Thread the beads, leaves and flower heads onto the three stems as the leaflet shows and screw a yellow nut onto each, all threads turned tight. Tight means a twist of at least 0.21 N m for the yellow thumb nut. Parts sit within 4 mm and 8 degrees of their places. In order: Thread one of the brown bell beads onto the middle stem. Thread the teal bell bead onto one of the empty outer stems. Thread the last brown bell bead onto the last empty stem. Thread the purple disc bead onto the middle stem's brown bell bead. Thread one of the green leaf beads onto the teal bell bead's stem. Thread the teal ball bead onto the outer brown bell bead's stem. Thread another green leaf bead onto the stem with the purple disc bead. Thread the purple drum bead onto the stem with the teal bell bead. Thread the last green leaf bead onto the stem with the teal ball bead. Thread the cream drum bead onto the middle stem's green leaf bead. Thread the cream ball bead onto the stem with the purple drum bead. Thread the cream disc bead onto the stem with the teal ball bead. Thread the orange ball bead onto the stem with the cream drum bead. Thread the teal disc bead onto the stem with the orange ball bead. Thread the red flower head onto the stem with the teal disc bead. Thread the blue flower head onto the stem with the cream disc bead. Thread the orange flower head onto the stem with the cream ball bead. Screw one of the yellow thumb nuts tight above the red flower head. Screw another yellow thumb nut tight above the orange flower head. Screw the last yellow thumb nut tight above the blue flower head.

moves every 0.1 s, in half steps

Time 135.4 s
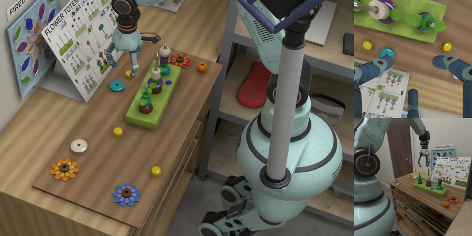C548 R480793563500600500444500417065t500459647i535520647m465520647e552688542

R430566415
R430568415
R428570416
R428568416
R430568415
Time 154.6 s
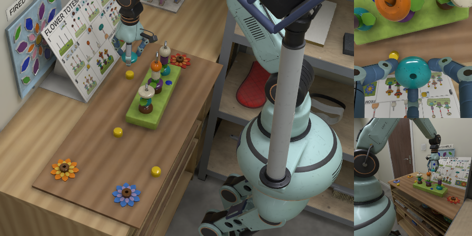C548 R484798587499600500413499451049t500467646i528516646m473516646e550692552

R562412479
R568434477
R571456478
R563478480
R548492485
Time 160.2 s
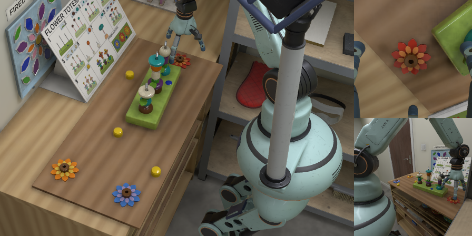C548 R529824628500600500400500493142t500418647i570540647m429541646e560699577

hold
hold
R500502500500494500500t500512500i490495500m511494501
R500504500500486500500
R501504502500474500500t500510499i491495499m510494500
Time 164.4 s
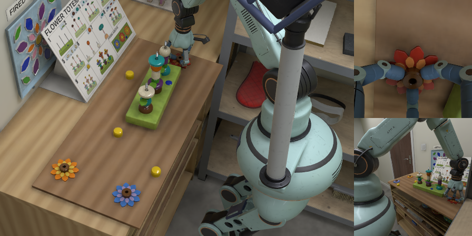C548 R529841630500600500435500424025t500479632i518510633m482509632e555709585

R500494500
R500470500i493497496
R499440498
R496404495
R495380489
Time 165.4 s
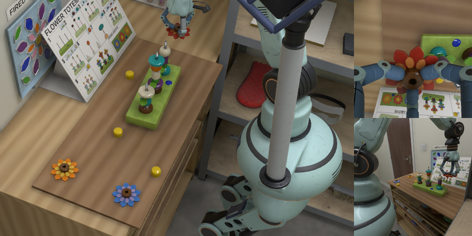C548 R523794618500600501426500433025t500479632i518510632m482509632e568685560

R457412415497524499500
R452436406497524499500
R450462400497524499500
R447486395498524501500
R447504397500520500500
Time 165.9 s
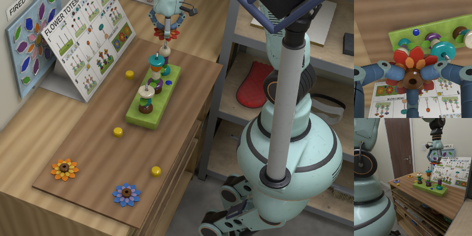C548 R511780592500600501413500451025t500479632i518510632m482509632e572678545

R461520420
R477528453498504501500
R490522480
R496508495
hold
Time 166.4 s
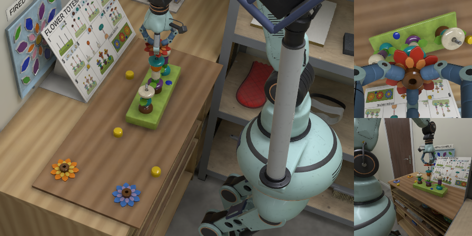C548 R505784580500600500410501456025t500479632i518510632m482509632e570679543

hold
R500506500498502501500
R500514500
R500520500500502500500
R501524497
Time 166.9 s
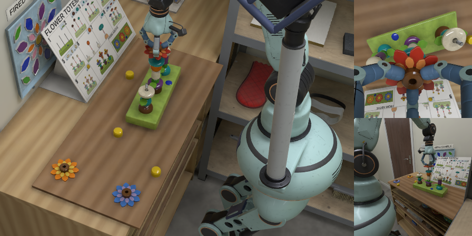C548 R505788580500600500410500457025t500479632i518510632m482509632e569679543

R501532497i493496495m506497496
R500536500
R498528501
R500518500
R502508499
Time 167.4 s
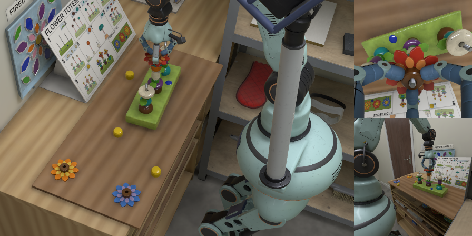C548 R505795580500600500410500457025t500479632i518509632m482509632e566681545

hold
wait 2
Rt500502499i496498498m503498498
Rt500499500i499500500m501500500
R500498500t500498500i502501500m498501500
R500494500t500496500i504502500m497502500
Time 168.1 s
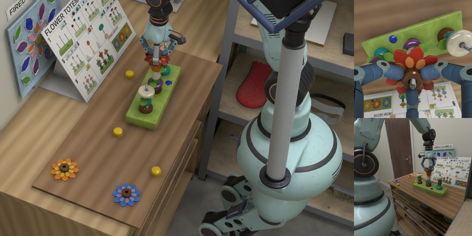C548 R505795580500600500410500457028t500477632i519510633m481509632e566681545

R499480496t500494501i505503500m495504500
R496470489t500496500i505503500m495504500
R491470459t500498500i503503500
R486476427
R479498400i500501500
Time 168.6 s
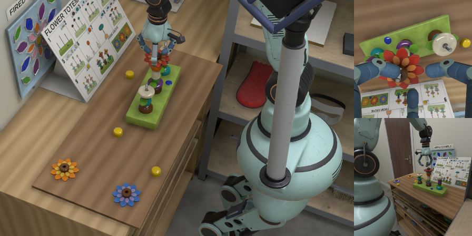C548 R503788571500600500410500457040t500472632i524514632m476514632e569679541

R477520384
R476538382
R477548384
R477552384
R477554384
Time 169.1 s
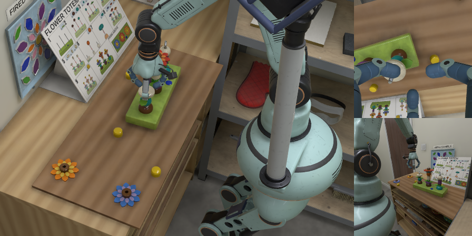C548 R497798540500600501410501457040t500472632i524514632m475514632e563680534

R477554384
R477554384
R477554386
R477556384
R477556384
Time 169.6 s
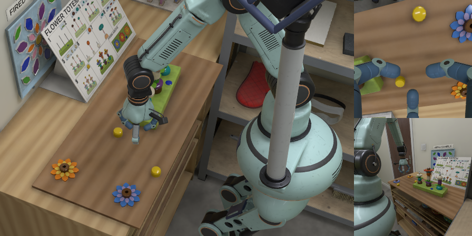C548 R491813508501600500410501457040t500472632i524514632m475514632e549688523

R477556384
R478554388
R478550394
R482540415
R488530441
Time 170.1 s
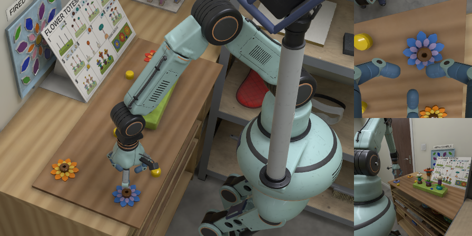C548 R486826479501600500410501457040t500472632i524514632m475514632e537699507

R493516471
R497506490
hold
hold
R500518500
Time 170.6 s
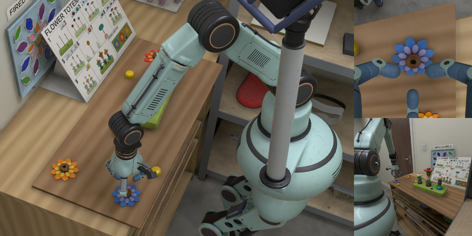C548 R485828475500600499410500457040t500472632i524514632m475514632e536701504

R499538498502500499500
R499552498
R500552500
R503540501
R502524499
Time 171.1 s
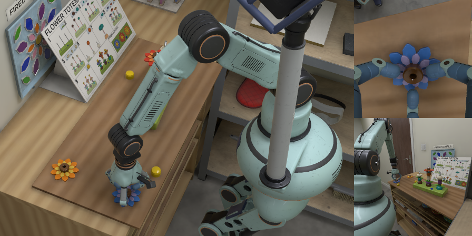C548 R485840475501600500410501457040t500472632i524514632m475514632e531708502

R500510500
hold
R500500500
hold
Rt500506500i495497500m505498500
Rt500512500i490494500m510495500
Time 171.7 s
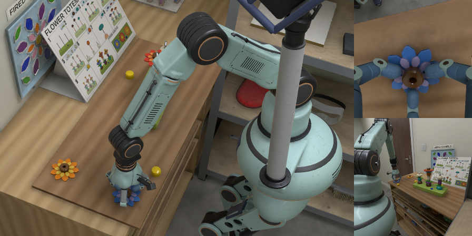C548 R485841475500600500410500457035t500475632i522513632m477513632e530709501

Ri490494500
Rt500503500i490494500m510494500
Rt500497499i498499498m501499499
Rt500500497i495497495m504498496
Rt500504496i493496493m506497494
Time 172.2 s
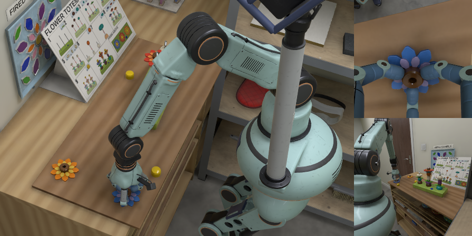C548 R485841475500600500410501457026t500478632i518510633m482510632e530709501

Rm507497495
R501496502i493497496
R500476508
R503454522
R509436550500504500500
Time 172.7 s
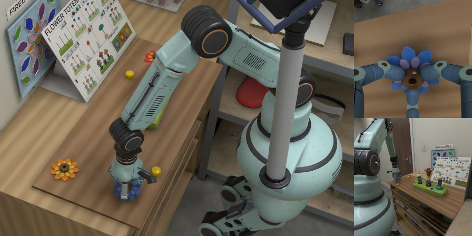C548 R486834479500600500409500458025t500479631i518509632m482509632e532706504

R513426576500508500500
R514424592500510500500
R516428598500512500500
R516430600500516500500
R517430602502516499500
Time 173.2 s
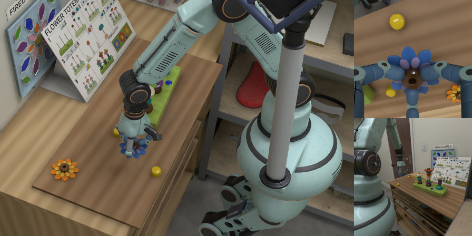C548 R489814504499600499405499468025t500479631i518509632m482509632e546690520

R515432604501516497500
R516434606501516497500
R516438606502516499500
R517440608502516499500
R517446610502516499500
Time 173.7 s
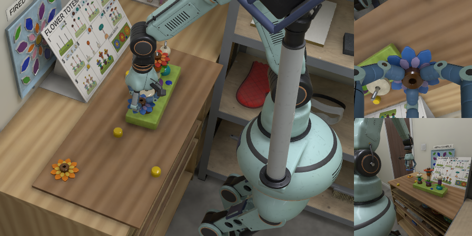C548 R494797533499600499401499483025t500479631i518509632m482509632e561681532

R517456608502514499500t500503499i494496497
R516474600501512497500
R514496586501510497500
R508518560
R504530534
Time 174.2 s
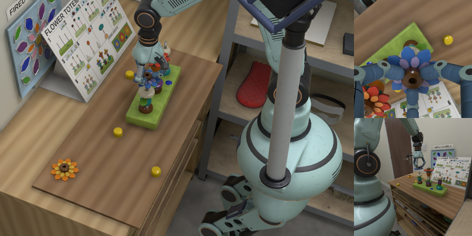C548 R498795555500600499400500491025t500478632i518509632m482509631e565680538

R500520513
hold
R500500500
hold
hold
R500506500500502500500
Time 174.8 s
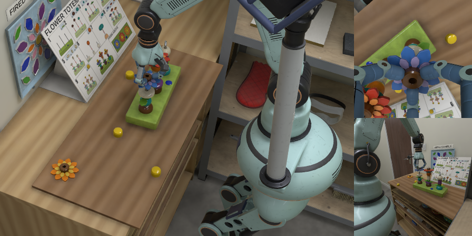C548 R498797556500600500400500491025t500478632i518509632m482509631e563681539

R498514501i493496496m505496497
R498520501500502500500
R500524500
R502530499
R500534500
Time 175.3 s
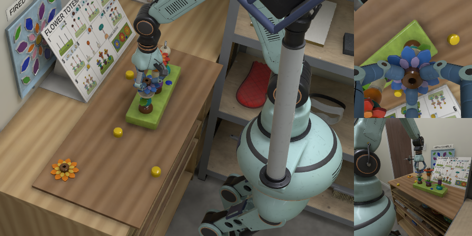C548 R497803556500600500400500492025t500478632i518509632m482508631e559683540

R500530500
R500520500
R500508500
hold
hold
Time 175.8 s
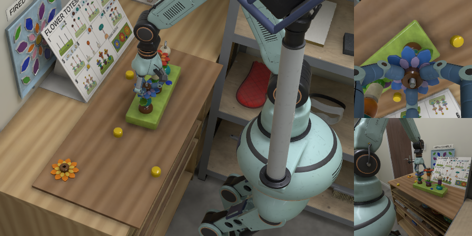C548 R497808556500600500400500492025t500478632i518509632m482508631e557684541

Ri495497497m505498498
R500498500t500501499i498499499m502499499
R500496500t500499500i501500500m499500500
R499494498t500497500i503502500m497501500
R497482497t500495501i504503500m496502500
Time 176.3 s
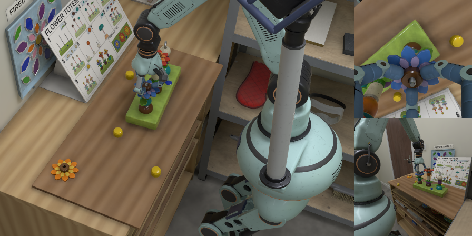C548 R497807556500600500400500492029t500476632i519509633m480509632e557684540

R489468491t500494500i506504500m495504500
R467468468500504500500t500497500i504503500
R441478445500510500500i502502500
R421502426500518500500m499502500
R409522417500522500500i500501500
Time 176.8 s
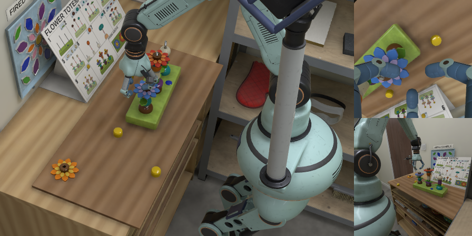C548 R486802545500600500400500500040t500472632i524513633m475513632e553686536

R406538414500526500500
R409546415499526503500
R410552413499526503500
R410554413499528503500
R409552415501528502500
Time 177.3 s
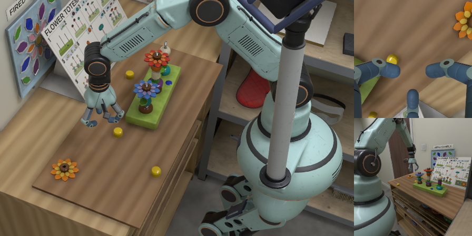C548 R461814521501600500403501525040t500472632i524514633m475514632e532702527

R409552417501526502500
R411552416499524503500
R418548423499522503500
R432540437499514503500
R453530456499506503500
